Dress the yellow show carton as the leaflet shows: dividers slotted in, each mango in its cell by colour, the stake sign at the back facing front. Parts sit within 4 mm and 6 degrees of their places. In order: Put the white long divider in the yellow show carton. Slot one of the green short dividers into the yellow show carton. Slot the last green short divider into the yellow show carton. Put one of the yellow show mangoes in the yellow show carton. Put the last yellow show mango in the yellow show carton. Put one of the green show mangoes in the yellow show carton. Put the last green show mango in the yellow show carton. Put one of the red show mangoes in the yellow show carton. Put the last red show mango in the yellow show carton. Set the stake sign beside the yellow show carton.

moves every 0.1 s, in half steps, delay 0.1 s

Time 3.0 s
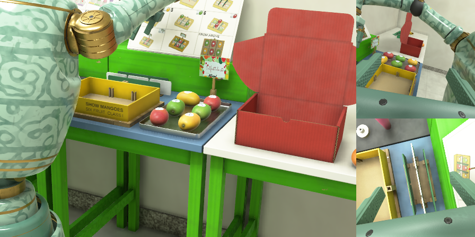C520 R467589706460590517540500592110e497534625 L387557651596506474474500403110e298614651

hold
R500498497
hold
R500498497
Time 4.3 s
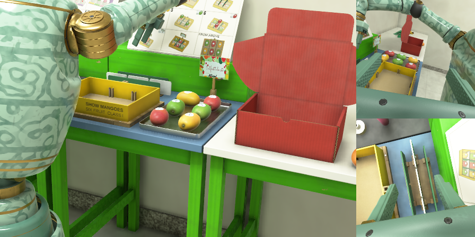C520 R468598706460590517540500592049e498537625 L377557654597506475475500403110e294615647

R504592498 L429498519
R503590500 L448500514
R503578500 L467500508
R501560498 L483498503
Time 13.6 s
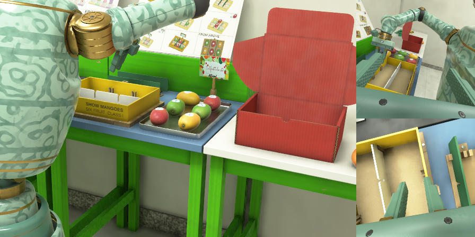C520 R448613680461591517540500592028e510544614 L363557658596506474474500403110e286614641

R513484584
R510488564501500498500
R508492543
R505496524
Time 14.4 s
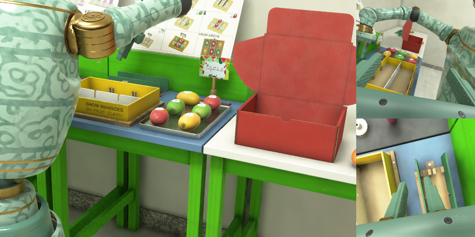C520 R451609701462591516540500592028e500546627 L362557658596506474474500403110e286614641

R510528497
R515546496498502499500
R518560496
R515558496
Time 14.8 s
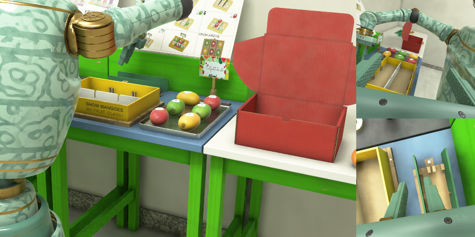C520 R453615701463592516540501592028e501549627 L362557658596506474474500403110e286614641

R511548496
R507538498
R503534500
R500528500e496506502
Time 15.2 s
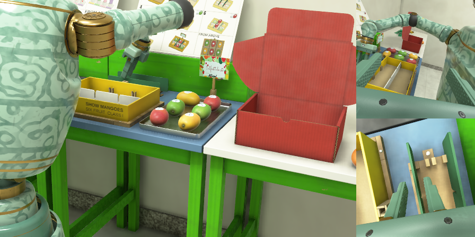C520 R456626700463592516540501591028e502555627 L362557658596506474474500403110e286614641

R498522499e496504502
R498510499
R501504498
hold
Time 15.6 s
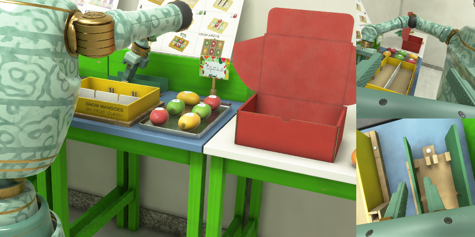C520 R456631700463592516540501591028e501557628 L362557658596506474474500403110e286614641

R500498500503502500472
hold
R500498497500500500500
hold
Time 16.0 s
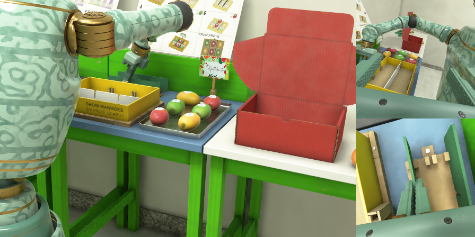C520 R456631700463591517541500591003e501557628 L362557658596506474474500403110e286614641

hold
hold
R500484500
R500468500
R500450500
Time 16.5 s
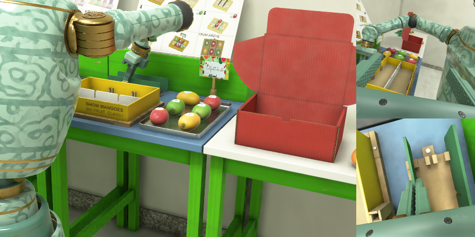C520 R456630700463591517541500591003e501556628 L363557658596506474474500403110e286614641

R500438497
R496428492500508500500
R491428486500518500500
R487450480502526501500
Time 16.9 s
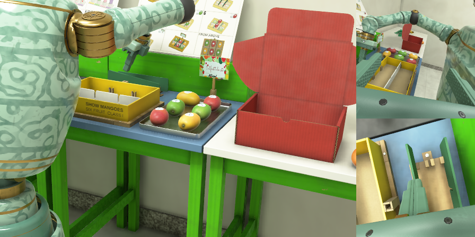C520 R456617700464591518543500590000e502549625 L363557658596506474474500403110e286614641

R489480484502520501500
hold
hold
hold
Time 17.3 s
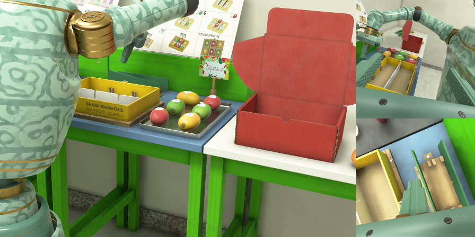C520 R454611697466591523555499584000e505544622 L362557658596506474474500403110e286614641

R500500500500500500527
R502506501503496502500
R503516502506490505500
R505526506510486507500
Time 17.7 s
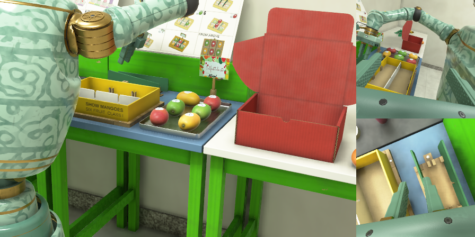C520 R454612697465591524554499584027e505545622 L362557658596506474474500403110e286614641

R506534509513484510500
R506536509511486508500
R505534506508490506500
R502534504505494504500
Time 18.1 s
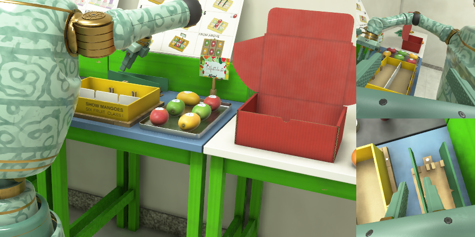C520 R455619699457587526544495589027e507553621 L363557658596506474474500403110e286614641

R502534501
R500530500
R500524500
R500514500
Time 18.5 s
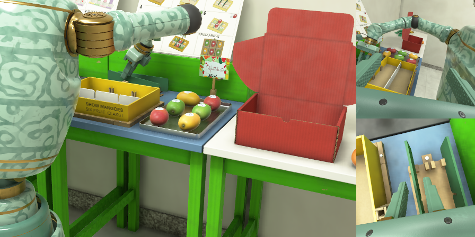C520 R455626700455585527542494591027e507558622 L363557658596506474474500403110e286614641

hold
hold
R498500499500500500473
hold
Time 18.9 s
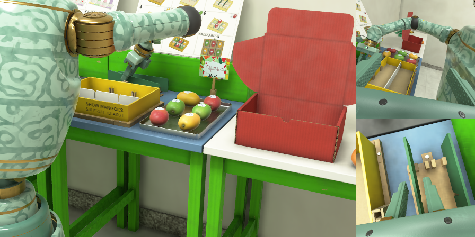C520 R455628700455585527542494591027e507559622 L362557658596506474474500403110e286614641

hold
R501498498
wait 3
R498484499
R498466496
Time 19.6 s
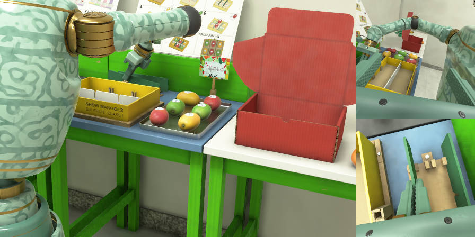C520 R455628700455585527542494591003e507559622 L362557658596506474474500403110e286614641

R498450496
R496440495
R494428491498506499500
R492426484497516500500
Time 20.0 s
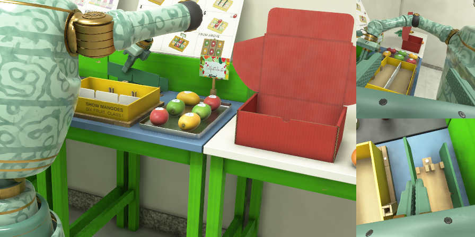C520 R455618699455585527542494590003e508554620 L362557658596506474474500403110e286614641

R488448479497524500500e507458480
R485476476497532500500e507460478
R485492476499534502500
R486498475499534502500
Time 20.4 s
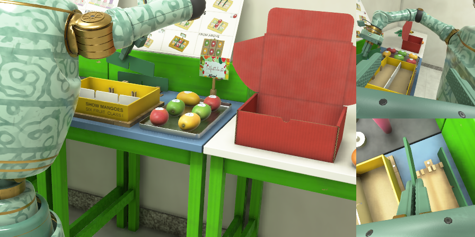C520 R453607695461586533558495582003e509545616 L362557658596506474474500403110e286614641

R486504475497536500500
R485504476497536500500
R485502474497536500500
R485502474497536500500
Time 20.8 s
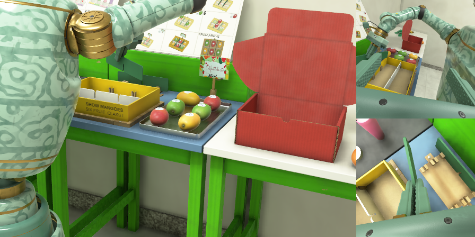C520 R449608690470586541577496563003e509540614 L363557658596506474474500403110e286614641

R486504475497536500500
R487506473497536500500
R487504473497536500500
R485502474499536502500
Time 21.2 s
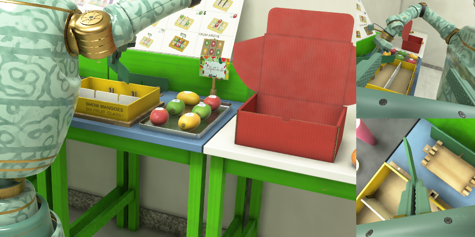C520 R447609685482587546592498540003e507536614 L362557658596506474474500403110e286614641

R485502474499534502500
R487504473496534502500e477486518
R487504473496536502500e472484521
R486504472497536500500
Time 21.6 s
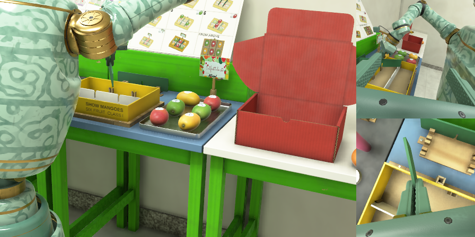C520 R444610679494587548599499515003e504534617 L363557658596506474474500403110e286614641

R484504471497536500500
R487504470497536500500
R486504472497534500500
R486504472497534500500
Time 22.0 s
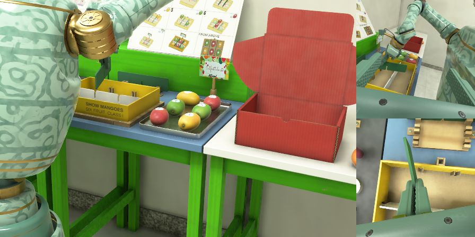C520 R441611673507588547599500487003e498531622 L362557658596506474474500403110e286614641

R487504473497530500500
R489502477497524500500
R492502484499518502500
R496502489500512500500
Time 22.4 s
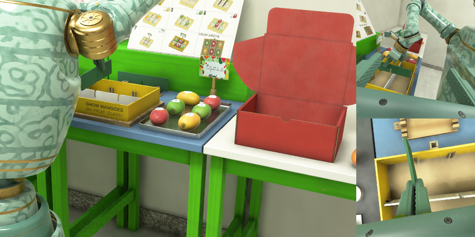C520 R438611667517589543594499465003e491530627 L362557658596506474474500403110e286614641

hold
R498500499500502500500
hold
hold
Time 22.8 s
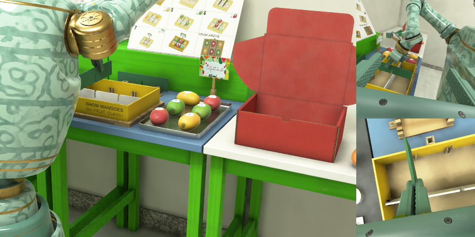C520 R437612666519589542591500459003e490530628 L362557658596506474474500403110e286614641

R503504500499498502500
R503510500
R502512501
R500514500
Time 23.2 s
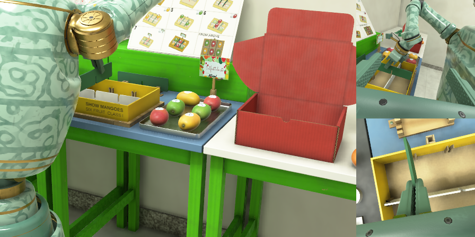C520 R438613666518589541592500460003e490531628 L363557658596506474474500403110e286614641

R500516500
R500516497
R498510496499500502500
R496506495
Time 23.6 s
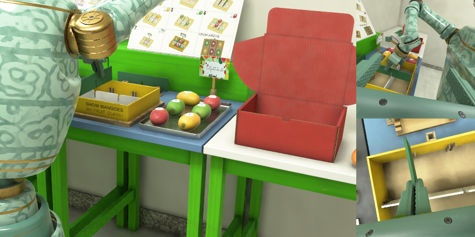C520 R438617666518589541592500460003e490534630 L362557658596506474474500403110e286614641

R500510497495500504500
R500514500492500504500e504506501
R502518501493500502500
R502522501
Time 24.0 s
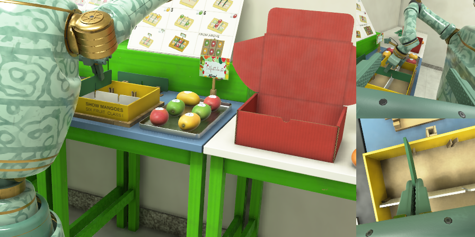C520 R437619666516591537592500460003e491535630 L363557658596506474474500403110e286614641

R500528500
R500532500
R500534500
R498532499
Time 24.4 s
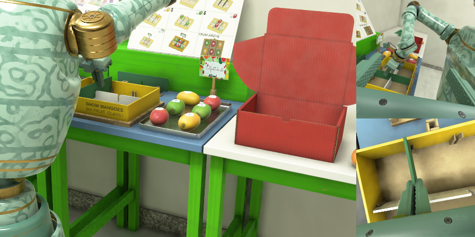C520 R438626666516592537592500460003e490539632 L362557658596506474474500403110e286614641

R500526497
R501518498
R500514500
R498512499
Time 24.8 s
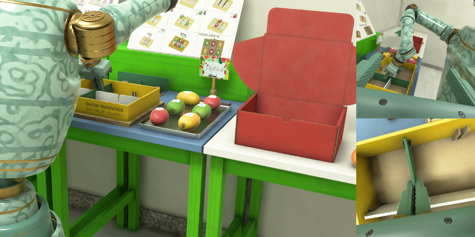C520 R438632666516592537592500460003e489543634 L362557658596506474474500403110e286614641

hold
hold
R500500500500500500500
hold
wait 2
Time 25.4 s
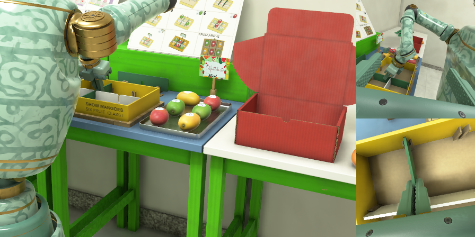C520 R437632666516591537592500460003e489544635 L362557658596506474474500403110e286614641

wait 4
R500500500500500500525
hold
hold
hold
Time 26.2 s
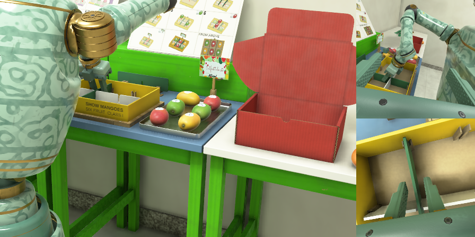C520 R437632666516591537592500460028e489544635 L362557658596506474474500403110e286614641

hold
R500490497
R501478498499500502500
R503458502497496500500
R503438510498492499500
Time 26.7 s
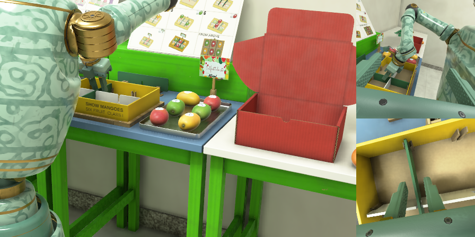C520 R438629666516592537592500460028e490543634 L362557658596506474474500403110e286614641

R506440519501482496500
R512458531500472493500
R515476541499466492500
R515486541498466493500
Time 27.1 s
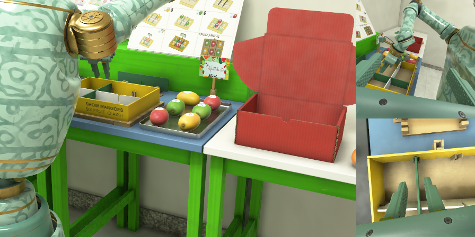C520 R439618672513591539597496476028e492535629 L362557658596506474474500403110e286614641

R513490540499466494500
R515492541500464493500e507492490
R515492541500464493500
R513492540500464493500
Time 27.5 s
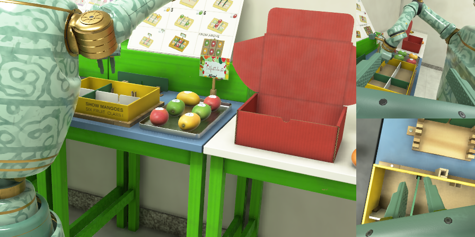C520 R443616681507591540600491503028e495534627 L362557658596506474474500403110e286614641

R514494538499464492500
R514494538499466492500
R513492540500466493500
R513492540500464493500
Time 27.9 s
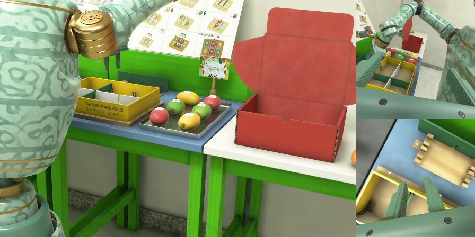C520 R446615690501591541594485529028e495534626 L362557658596506474474500403110e286614641

R514492538500464493500
R514492538500464493500
R514492538499464492500
R514492538499466492500
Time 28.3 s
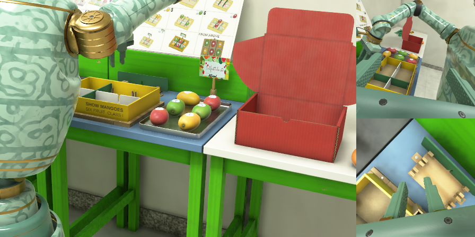C520 R448614698496592540584481551028e496536627 L362557658596506474474500403110e286614641

R514492538500466493500
R514492538500464493500
R513494537500464493500
R514494538500464493500
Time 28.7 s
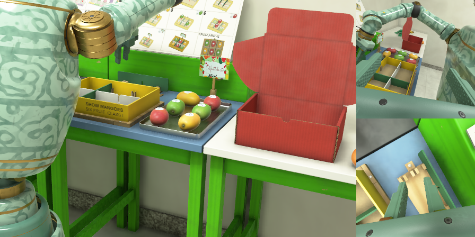C520 R452612707490592537563477574028e495539629 L363557658596506474474500403110e286614641

R512494534499468494500
R510494530499472494500
R509496522499478494500
R506496515501484496500
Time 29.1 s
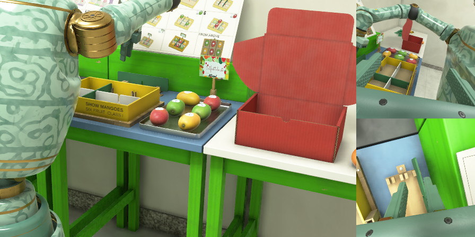C520 R455611715486593533544476587028e492543632 L363557658596506474474500403110e286614641

R504496508
hold
R500500500500500500500
hold
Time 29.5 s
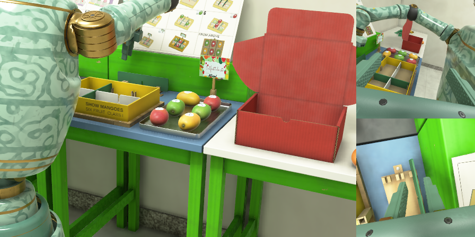C520 R455611716486594532539475589028e490543634 L362557658596506474474500403110e286614641

hold
R498502499500500497500
R497510500495502494500
R496522505491504488500
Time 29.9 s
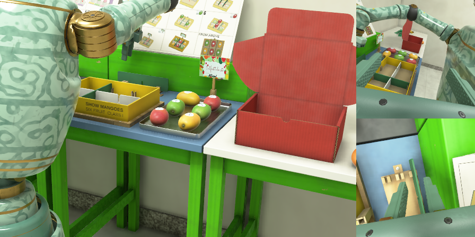C520 R455612717487594532538475589028e490544634 L363557658596506474474500403110e286614641

R494532508486504485500
R494536508486506482500
R494536508486506482500
R495532506488504486500
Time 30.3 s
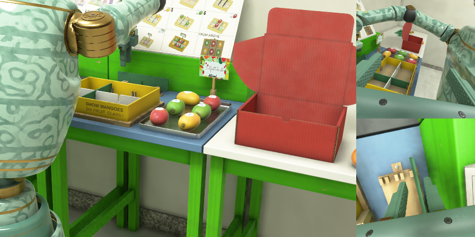C520 R454619718499598522539480590028e480546640 L362557658596506474474500403110e286614641

R497528508491502488500
R499526504496502492500
R500524503
R500522503
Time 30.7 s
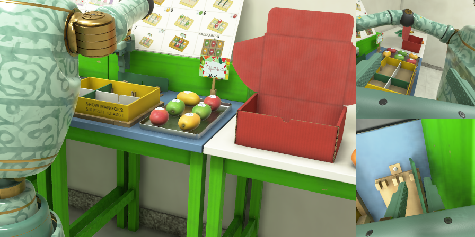C520 R454625720507598516540482590028e471551644 L362557658596506474474500403110e286614641

R500518503500500500500
R502512501
hold
hold
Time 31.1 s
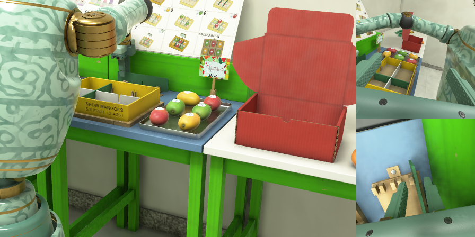C520 R454629721507598516540483590028e470554645 L362557658596506474474500403110e286614641

R500498500500500500472
hold
hold
hold
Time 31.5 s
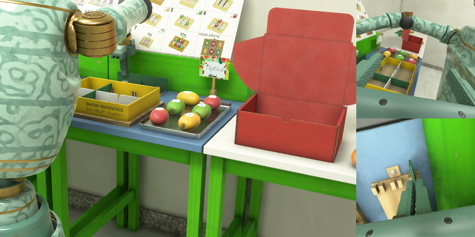C520 R454629721507599516540483590004e470554645 L362557658596506474474500403110e286614641

hold
hold
R500494500496500499500
R500486500492500501500
R498472499492500501500
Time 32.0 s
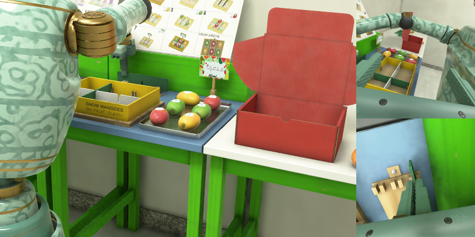C520 R454629720506599514540485591003e469555646 L363557658596506474474500403110e286614641

R498460496493500500500
R498456493494500501500
R494450485496500502500
R490438470494504505500
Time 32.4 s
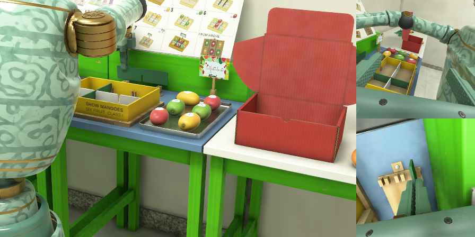C520 R454622720505600508540491591003e466553646 L362557658596506474474500403110e286614641

R488430459492508507500
R495448454494518505500
R503474452495530504500
R508492456498536503500e538468476
